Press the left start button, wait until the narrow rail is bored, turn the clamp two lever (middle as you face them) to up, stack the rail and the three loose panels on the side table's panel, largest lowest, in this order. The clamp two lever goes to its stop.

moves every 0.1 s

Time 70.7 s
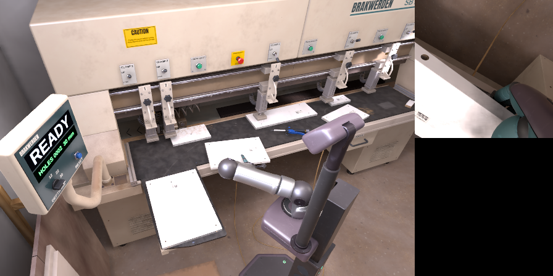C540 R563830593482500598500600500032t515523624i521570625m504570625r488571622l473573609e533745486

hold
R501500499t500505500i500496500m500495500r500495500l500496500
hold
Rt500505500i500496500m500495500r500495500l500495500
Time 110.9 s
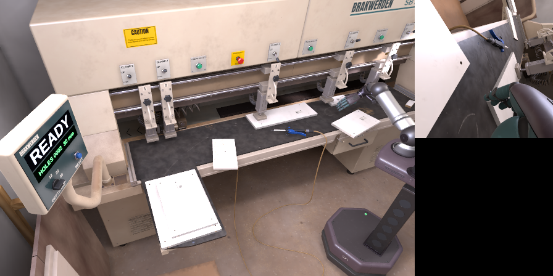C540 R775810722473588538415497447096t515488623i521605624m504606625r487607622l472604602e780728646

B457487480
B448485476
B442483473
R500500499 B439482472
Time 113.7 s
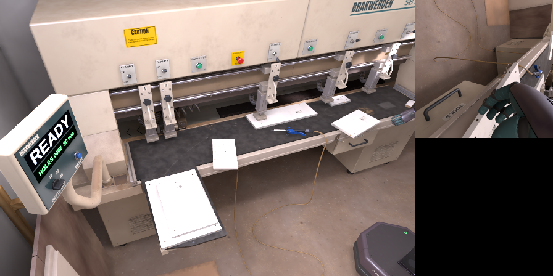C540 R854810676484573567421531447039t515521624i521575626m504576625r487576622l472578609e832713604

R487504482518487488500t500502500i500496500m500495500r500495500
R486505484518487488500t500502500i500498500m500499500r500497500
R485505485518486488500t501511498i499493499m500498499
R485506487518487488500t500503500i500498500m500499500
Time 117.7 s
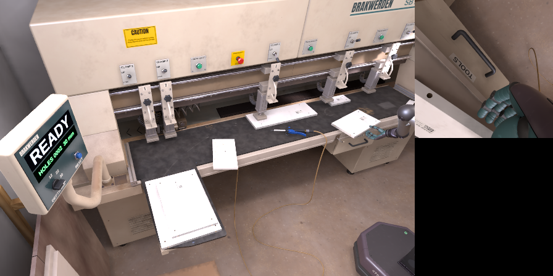C540 R812830679443500582500600500032t515523624i521570625m504571625r487571622l473573610e797735595

R484500525
R485499524
R489499517
hold
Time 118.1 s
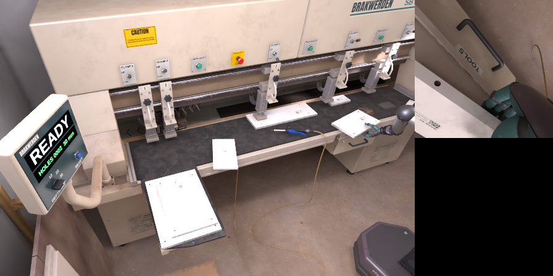C540 R806831686443500582500600500032t515523624i521570625m504571625r487571622l473573610e797737595

hold
hold
hold
Rt500505500i500495500m500496500r500495500l500496500
hold
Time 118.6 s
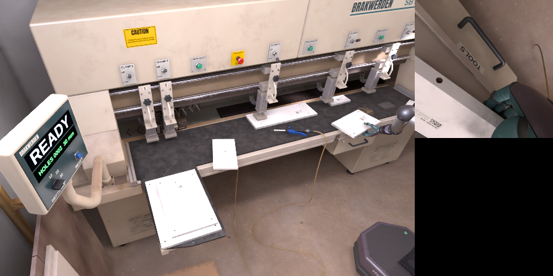C540 R806831687443500582500600500031t515524624i521570625m504570625r487570622l473573610e798737596

Ri500495500m500495500r500494500l500496500
Rt500504500i500495500m500495500r500494500l500495500
Rt500504500i500495500r500495500l500495500
Rt500504500i500495500m500495500r500494500l500494500
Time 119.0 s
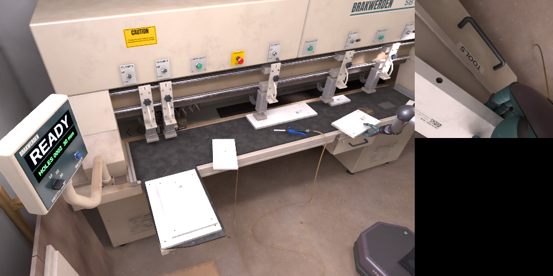C540 R806831687443500582500600500018t515530624i521563625m504564625r487562622l473566610e798737596

Rt500504500i500495500m500495500r500494500l500494500
Rt500499500i500499500m500495500r500500499l500494500
Rt500507498i500496498m500499499r500497499l500495500
Rt502520493i499489496m500497498r501495498
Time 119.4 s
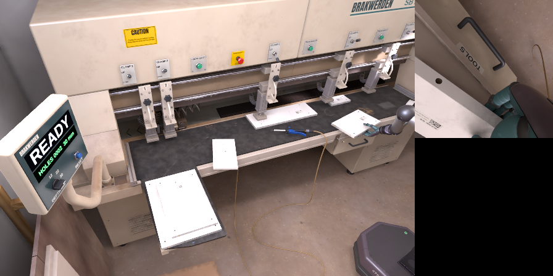C540 R806831687443500582500600500015t515531624i521561625m504561625r487561622l472560610e797737596

Rt504532486i499483493m500493496r501495498l500497499
Rt504534485i499482493m500492496r501494498l501497499
R501495499503501502500i499482493m501491496l501496499
R501489499510501505500r500495498
R501482500516501508500
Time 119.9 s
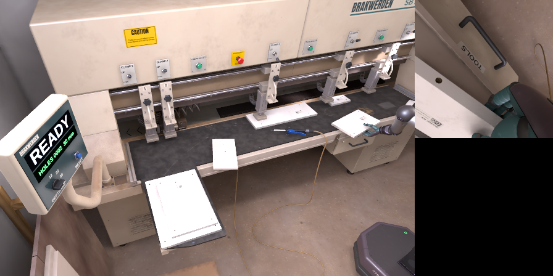C540 R806830687443498582500600502012t515533624i521560625m504561625r488560622l472560610e797738595

R501478499520500509500
R504475495519500508500
R509473487514500506500
R514471479509501505500i499479491m500490496l499500500e501489497
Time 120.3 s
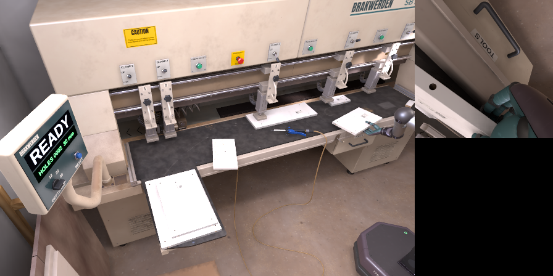C540 R806824686444479580492598520013t516533624i521561626m505561625r487560621l473557609e796740595

R518471473e503481496
R520471470
R521472469
R518476474
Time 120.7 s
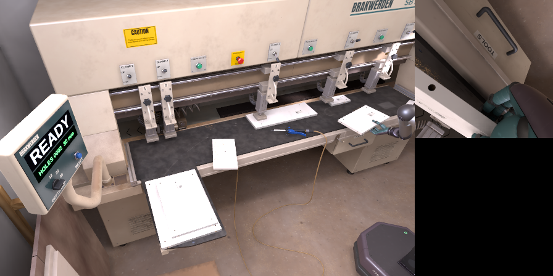C540 R813814677446474580490596524013t516533624i523561625m505561625r487560621l472557609e796733593

R512484483i497480492l501499500
hold
hold
hold
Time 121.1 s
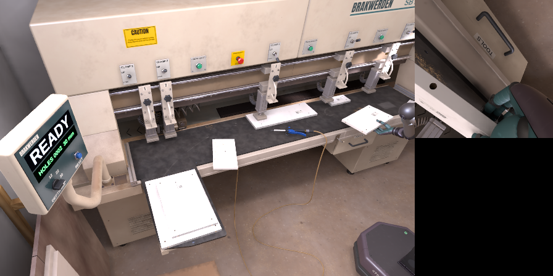C540 R816811673446474580490596524013t516533624i520561625m504561625r487560621l473557609e796730591

hold
B501501500
B503505502
B505510504
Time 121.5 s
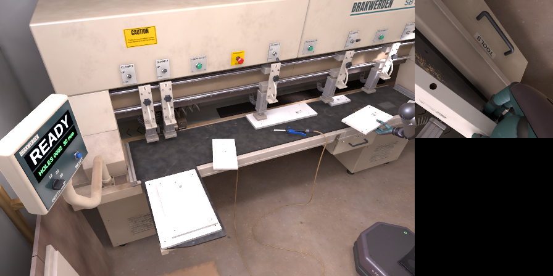C540 R815811673445474580489596524013t516533624i520561625m504561625r487560621l473557609e795730591

B507515507
B509520509
R499498499502500502500 B512525511
B514530512
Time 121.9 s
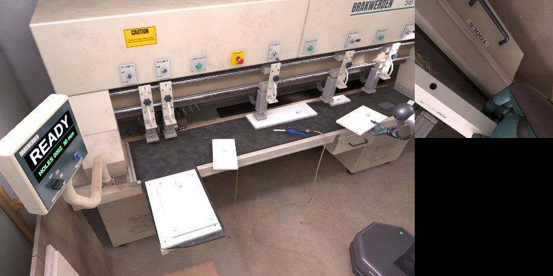C540 R802811671443474578489596524013t516533624i520561625m504561625r487560621l473557609e784731589

B517534514
B519538516
R500497499 B520543519
B521547520
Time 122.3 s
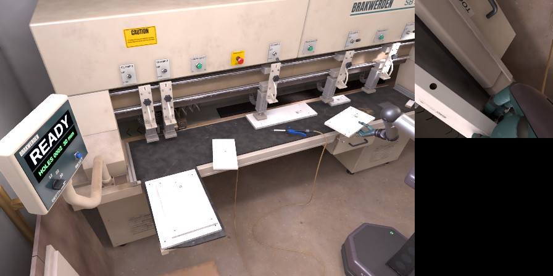C540 R777811666440473575487596524013t516533624i520561625m504561625r487560621l473557609e764731584

R500497498502500502500t502533484r501496499l499500500 B523551522
B525554523
B527557524
B528559525
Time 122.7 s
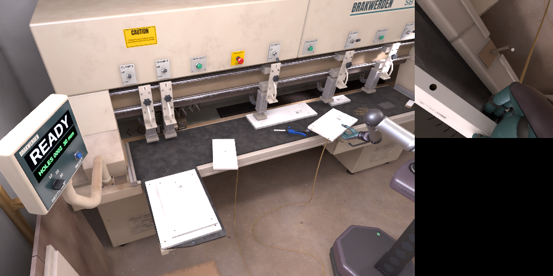C540 R743811657435473571485596523013t515533624i520561625m504562625r487561622l472557610e735731574

B529562527
B530564528
B531566528
B531567528
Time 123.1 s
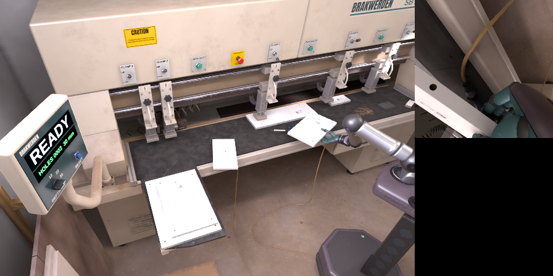C540 R702811643430473565483596522013t515533624i520561625m504562625r487561622l472557610e701731560

B531568529
B531568530
B531568530
B531568529
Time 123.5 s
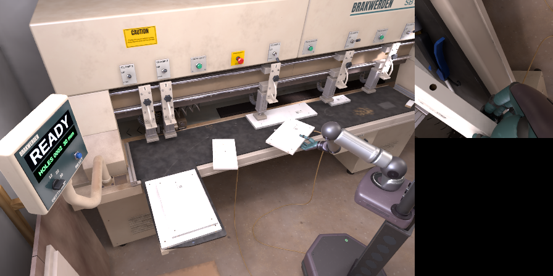C540 R665811627425472560482596521013t515533624i520561625m504562625r487561622l472557610e666731541

B531568528
B531567528
B530565528
B530563527
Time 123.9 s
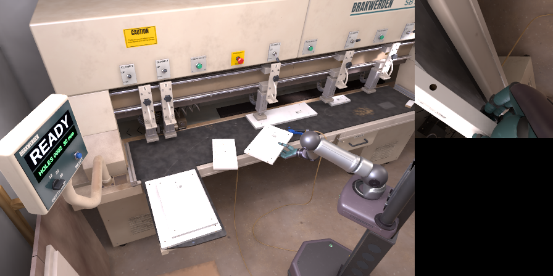C540 R620811603419473552480596519013t515533624i520561625m504562625r487561622l472557610e634731521

B529561526
B527558525
B525555524
B524552522
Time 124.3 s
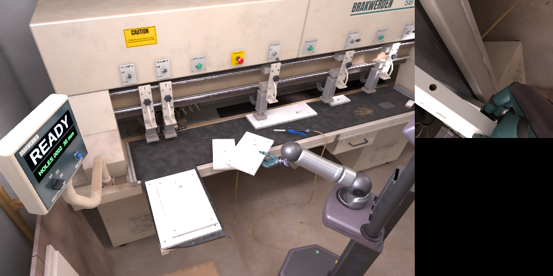C540 R587811581416473546478596518013t515533624i520561625m504562625r487561622l472557610e607731500

B523549521
Rt503532485l501499499 B522545519
B520541518
B517537516
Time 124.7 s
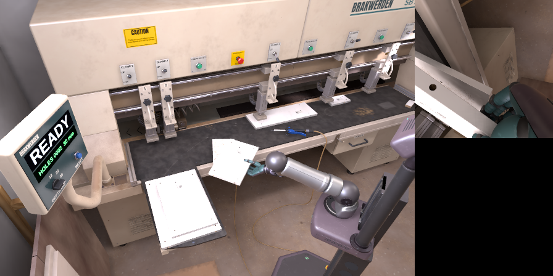C540 R562811563413473541477596516013t515533624i520561625m504562625r487561622l473557609e586731483

B515532514
B513527511
B511522509
B508517507
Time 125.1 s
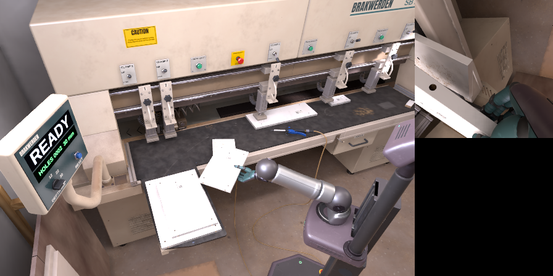C540 R548811551412472538477596515013t515533624i520561625m504562625r487561622l473557609e575731472

B506512506
B504507504
hold
hold
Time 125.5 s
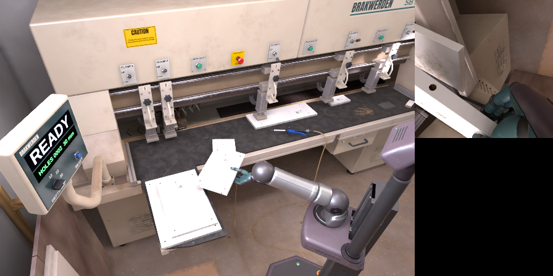C540 R543811547411472537477596515013t515533624i520561625m504562625r487561622l473557609e571731468

hold
hold
hold
R492498492500493502500
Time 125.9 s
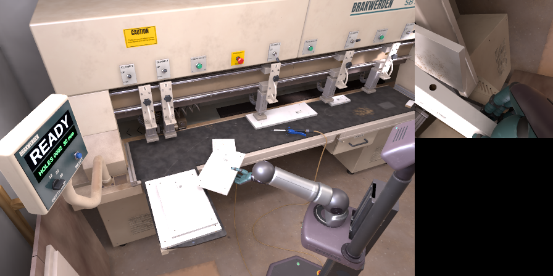C540 R544811547411472537477596515013t515533624i520561625m504562625r487561622l473557609e571731468

R484499485500486502500
R477499478500480502500
R475499476500478502500
R474499475500478502500m500490496r500496499l499500500
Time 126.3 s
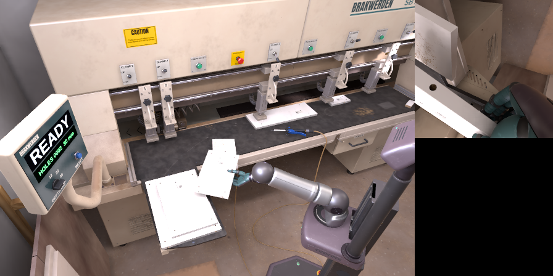C540 R537811541406472521474596511013t515533624i520561625m504562625r487561622l473557609e571733469

R474499475500478502500
R473499475500477502500
R473499475500477502500
R473499475500477502500
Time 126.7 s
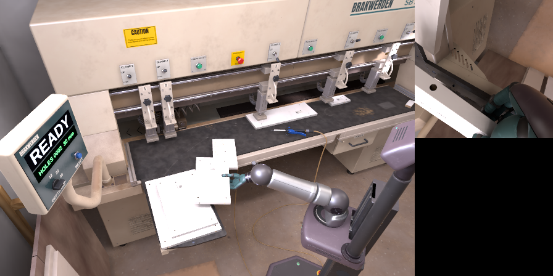C540 R529811532404472497472596504013t515533624i520561625m504562625r487561622l472557609e570736469

R472499475500477502500
R472499475500477502500e499509505
R473499476500479501500e499509504
R481498483499485501500
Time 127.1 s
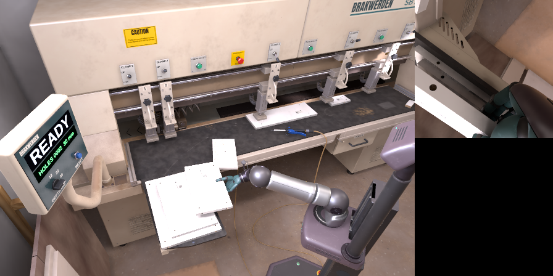C540 R521812523407472476472596498013t515533624i520561625m504562625r487561622l472557609e569739469

hold
R497498496499496502500
hold
hold
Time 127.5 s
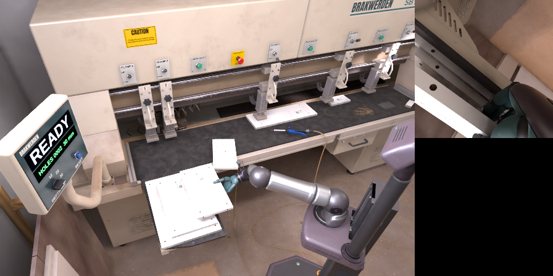C540 R517812520410473466473596495013t515533624i520561625m504562625r487561622l472557609e569740469

hold
R493502498498501500500
R486507497498501498500
R481511495498501497500
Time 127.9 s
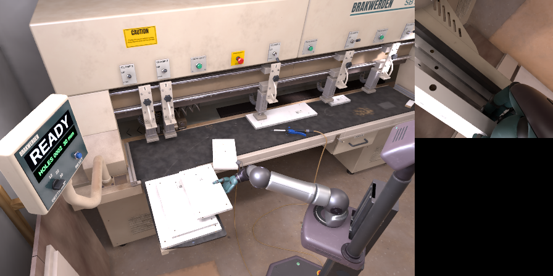C540 R516813519410473467473596495013t515533624i520561625m504562625r487561622l472557609e569741469

R481512495499500496500
R486512496500500493500
R492511498501500489500
R497510499502500486500
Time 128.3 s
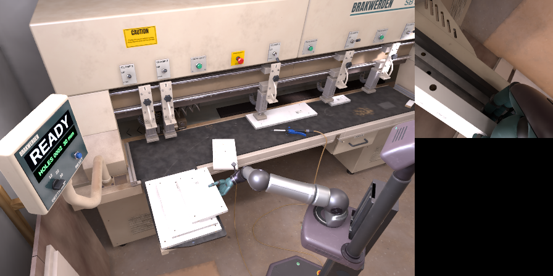C540 R510818518407482467482598495013t514533624i520561625m504562625r487561622l472558609e568742466

R500509499503500486500
R501507500502500490500
R501504500501500494500i500479492r501494498l501497500
hold
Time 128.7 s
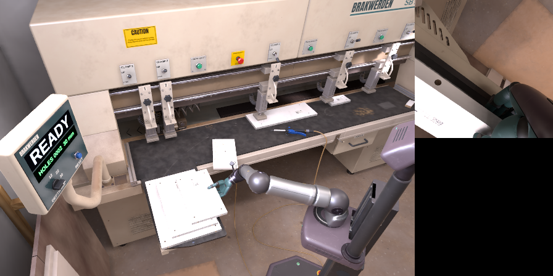C540 R510821518406494466494600499012t514534624i520561626m504562625r487562622l471560610e567742463

hold
R502499501499500498500
hold
R502499500499500499500
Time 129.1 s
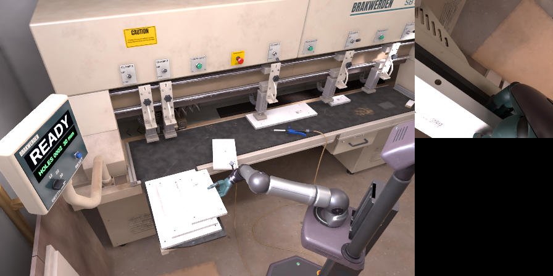C540 R510821518406496466496600499012t514534624i520561626m504562625r487562622l472560610e567742462

R501500500500500499500t503524490i500485494m500492497r500495498l501497499
Rt501508497i500495498m500497499r500498500l500499500
Rt500499500i500501500m500501500r500501500l500501500
R501499500t500497500i499504500m500504500r500504500l500503500
Rt500496500i499505500m500506500r500504500l501503500
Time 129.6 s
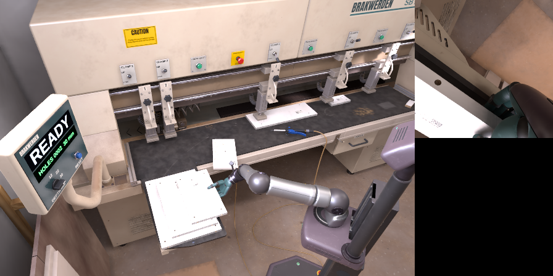C540 R510822518406496466496600499017t514531624i521563626m504563625r487563622l472562610e567742462

Rt501491500i500509500m500510500r500509499l501511499
Ri501507500m500505500l501509499
Rt501495501i501504500
R504499501r500501500l500503500
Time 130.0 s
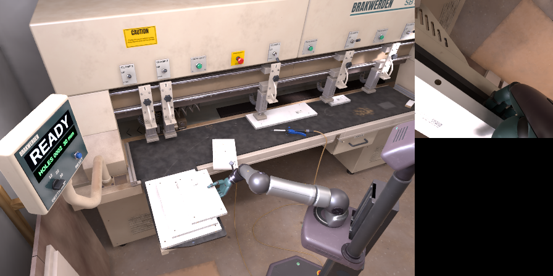C540 R510822518406497466497600499033t515523624i521571626m504570625r487571621l473571609e567742462

R517499506500499499500i500499500
R532497511501499498500
R542495514501499496500
R542493512502499494500
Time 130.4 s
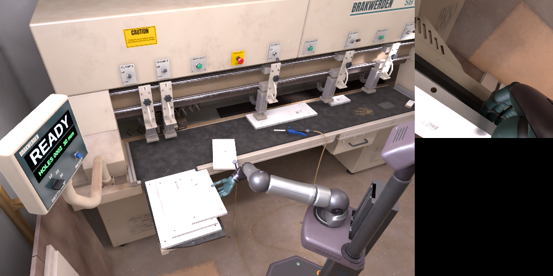C540 R517821520406499466499600500032t515523625i521570626m504570625r487571622l473573610e568741464

R530488506504498488500
R516483498506498483500
R503480492508497479500
R494480489509498477500
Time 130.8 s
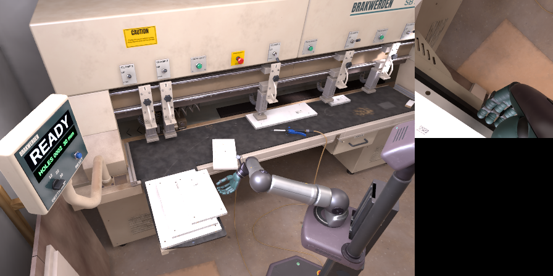C540 R524818521408515464514599505032t515523625i521570626m504570625r487571622l473573610e568737459

R484485488509499477500
R474489488508499478500
R467493487508500478500
R463495487508500479500
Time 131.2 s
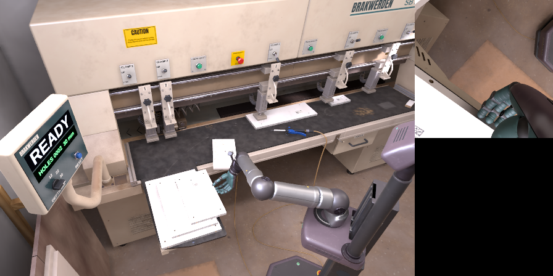C540 R518815517416541465538591515033t515523625i521570626m504571625r487571622l473573610e568736447

R460497485507500483500
R459498485505500488500
R459499485503500493500m501499501
R461499486502500496500
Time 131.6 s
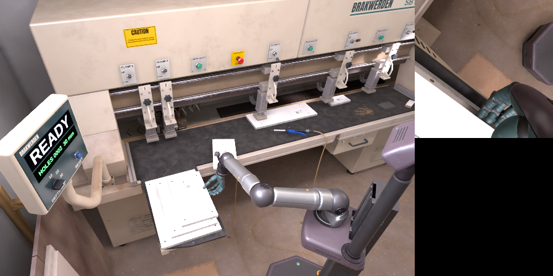C540 R506815513424557469553582521033t515523625i521570626m504571625r487571622l473573610e567740442

R467499488501500498500m501499500
R477498491
R498491499498500504500e501498499
R517482506497500509500
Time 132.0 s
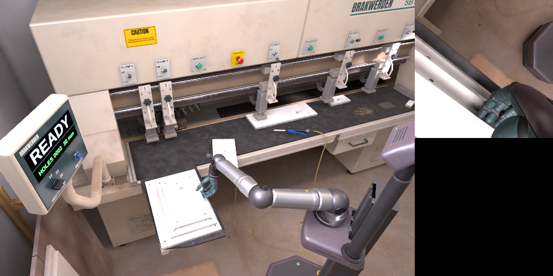C540 R497815509425559470555581522033t515523625i521570626m505572626r487571622l473573610e567742442

R532475511495500513500
R539472514495500514500
R541472514495500514500m499500500
R539473513495500513500
